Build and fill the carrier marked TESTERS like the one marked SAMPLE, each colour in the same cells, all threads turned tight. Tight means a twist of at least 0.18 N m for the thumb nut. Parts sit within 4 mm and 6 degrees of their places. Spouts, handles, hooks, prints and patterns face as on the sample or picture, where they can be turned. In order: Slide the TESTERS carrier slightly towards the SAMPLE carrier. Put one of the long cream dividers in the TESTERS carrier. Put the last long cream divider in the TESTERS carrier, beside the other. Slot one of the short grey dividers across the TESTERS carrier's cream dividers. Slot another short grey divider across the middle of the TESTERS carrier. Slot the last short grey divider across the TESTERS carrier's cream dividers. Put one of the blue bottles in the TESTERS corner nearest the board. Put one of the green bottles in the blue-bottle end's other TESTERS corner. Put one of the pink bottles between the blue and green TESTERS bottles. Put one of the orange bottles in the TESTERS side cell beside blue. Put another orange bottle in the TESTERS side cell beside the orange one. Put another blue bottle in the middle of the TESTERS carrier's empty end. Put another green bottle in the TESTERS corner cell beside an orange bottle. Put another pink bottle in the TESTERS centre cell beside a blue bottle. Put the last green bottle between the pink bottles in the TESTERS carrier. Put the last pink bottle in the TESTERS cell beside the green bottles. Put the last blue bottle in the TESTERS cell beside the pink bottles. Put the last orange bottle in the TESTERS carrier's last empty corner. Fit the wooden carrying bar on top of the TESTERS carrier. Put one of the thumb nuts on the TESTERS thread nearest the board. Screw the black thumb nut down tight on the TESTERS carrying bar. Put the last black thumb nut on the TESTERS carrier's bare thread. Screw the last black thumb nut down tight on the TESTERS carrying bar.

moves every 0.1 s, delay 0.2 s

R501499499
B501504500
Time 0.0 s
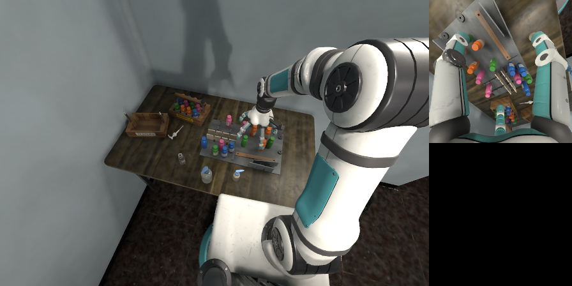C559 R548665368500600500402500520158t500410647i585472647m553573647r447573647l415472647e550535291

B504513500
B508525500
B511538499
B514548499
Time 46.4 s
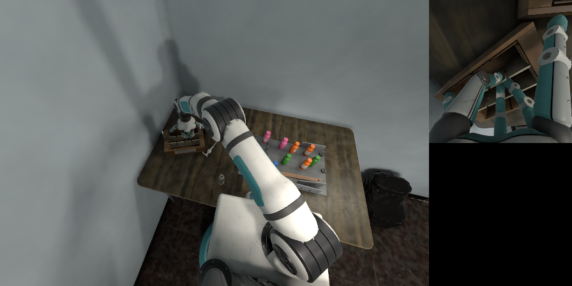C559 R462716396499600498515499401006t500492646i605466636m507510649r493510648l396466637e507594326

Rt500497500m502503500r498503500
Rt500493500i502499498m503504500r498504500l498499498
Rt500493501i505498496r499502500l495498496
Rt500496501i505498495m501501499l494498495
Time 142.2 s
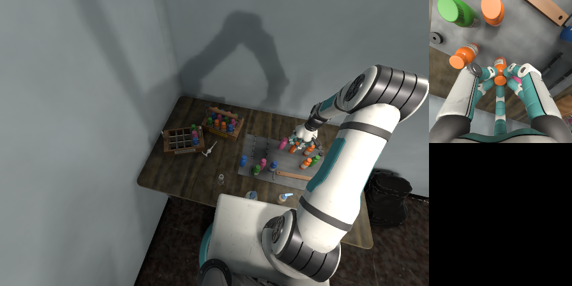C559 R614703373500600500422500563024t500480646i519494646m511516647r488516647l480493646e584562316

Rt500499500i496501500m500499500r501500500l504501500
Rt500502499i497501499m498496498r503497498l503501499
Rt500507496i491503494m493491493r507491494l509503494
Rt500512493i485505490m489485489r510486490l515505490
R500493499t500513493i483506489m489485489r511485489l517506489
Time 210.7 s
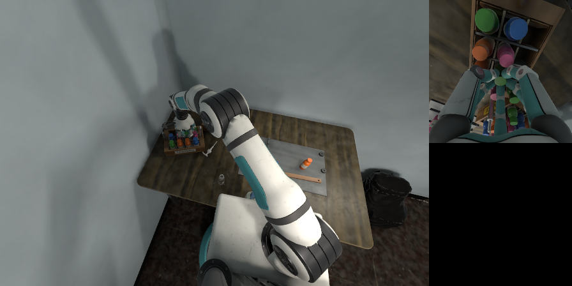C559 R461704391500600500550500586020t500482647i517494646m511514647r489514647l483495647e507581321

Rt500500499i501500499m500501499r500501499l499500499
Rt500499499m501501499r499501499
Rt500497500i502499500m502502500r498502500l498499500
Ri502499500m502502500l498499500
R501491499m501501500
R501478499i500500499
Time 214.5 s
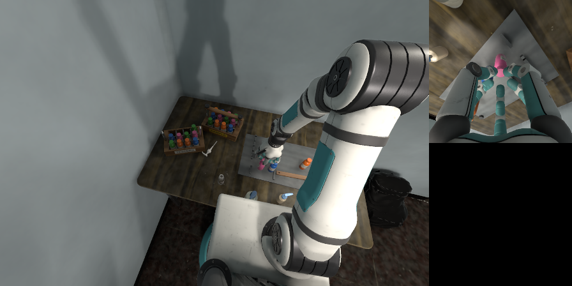C559 R565699348500600500543500590029t500478646i521493646m513518646r487518646l479494646e559544305

R501509499
R501502498
hold
hold
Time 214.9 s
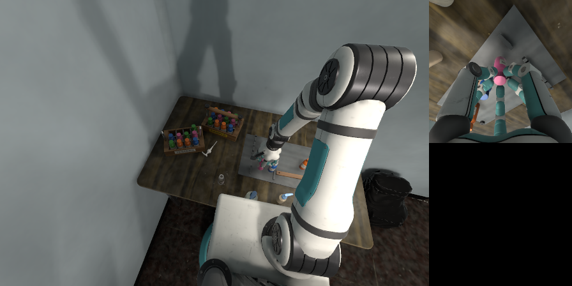C559 R565704348500600500544500590029t500478646i521493646m513518646r486518646l479494646e559547309

Rt500501500i499501500r501499500
Rt500504500i496502500m498497500r503496500l504501500
hold
Rt500504500i496501500r503496500
Rt500504500i495501500m498497500r503496500l504501500
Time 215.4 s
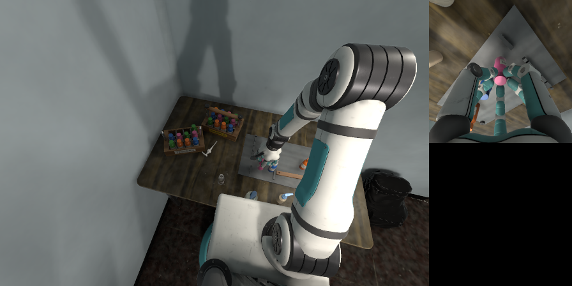C559 R565704348500600500544500590024t500481646i519494647m512517646r488516647l481494646e559547309

Rt500499500i499500500m498497500r501500500l504501500
Rm497497500r500500499l499500500
Rt500505497i493502496m497496497r505493496l506502497
Rt500511495i486505492m493490493r509488492l512504493
Rt500515493i481507489m490486489r512483489l518506489
R500497499r512484489
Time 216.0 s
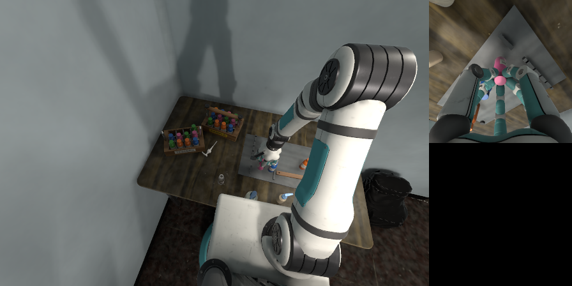C559 R565704348500600500544500590020t500482646i517494647m510514646r489514647l483495646e559547309

R500487499t500512494
R499476500500499500500i482505490
R490466504500495500500
R480462509500490500500
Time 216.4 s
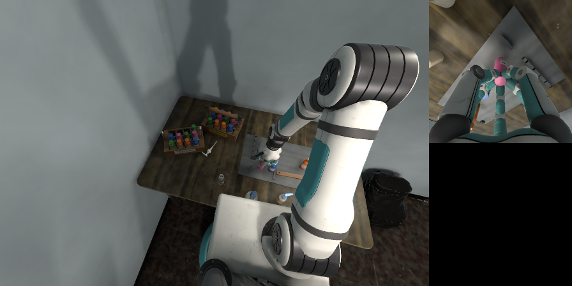C559 R565700348500600500544500590018t500483646i516495646m510514646r490513646l484495646e559544305

R475469513500485500500
R474480513500482500500
R474488513500481501500
R475490513500481501500
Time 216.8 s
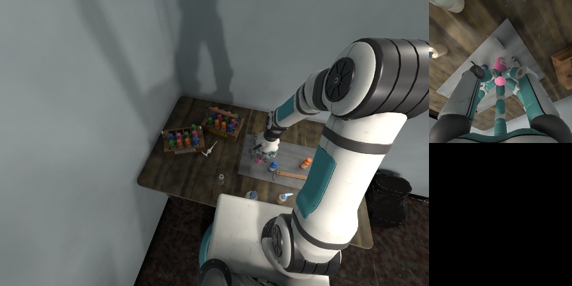C559 R556687352500600500528500596018t500483646i516495646m510514645r490513646l484495646e553538297

R475490511500481500500
R475490512501481500500
R475490512500481501500
R475490512500482501500t500513493i482506489m490488491
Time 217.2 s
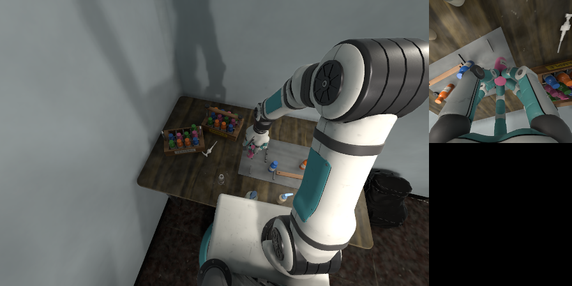C559 R545683358501600500500500600018t500483646i516495646m510514645r490513646l484495646e548538297

R475490512500482500500
R475490511500481500500
R475490512500481501500
R476490512500481501500
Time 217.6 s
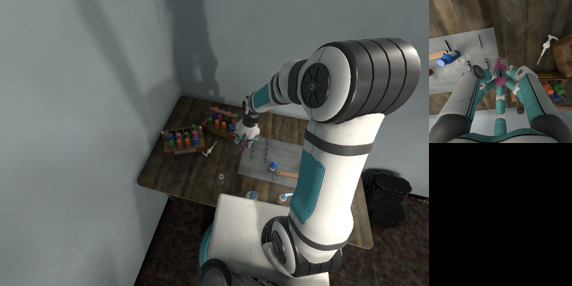C559 R534679364501600500472500596018t500483646i516495646m510514646r490514646l484495646e544539298

R476490512501481501500
R475490511501481500500
R475490511500482500500
R475490512500482500500
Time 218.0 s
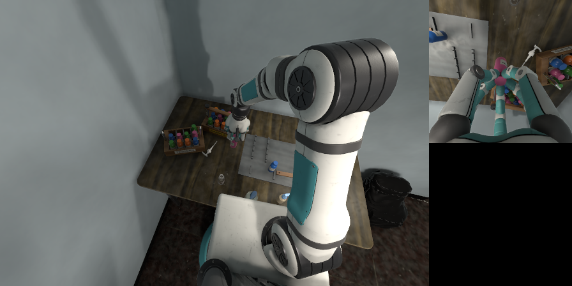C559 R523675369500600500446500584018t500483646i516495646m510514646r490514646l484495646e540540299

R475489512500481501500
R475489512500481501500
R475490512500481500500
R475490512501481500500
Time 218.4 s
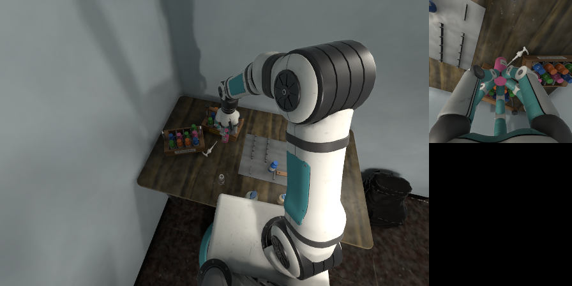C559 R512671375500600500425500566018t500483646i516495646m510514646r490514646l484495646e536542301

R475490512501482501500m491488492r512484488l516506490
R475490511500482501500
R475489512500481500500
R475490512500481500500
